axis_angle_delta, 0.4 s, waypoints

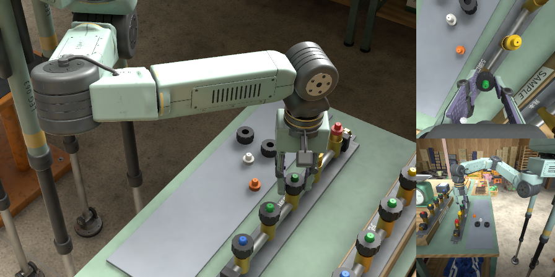R 672 -14 91, 0 0 -100, 85 53 0, 34. Camera 985 -720 916, -42 59 -69, 82 58 0

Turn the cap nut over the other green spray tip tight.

position: -0.1 0.0 0.0; rotation: -0.01 0.01 -1.00 25.1; gripper: 2.5
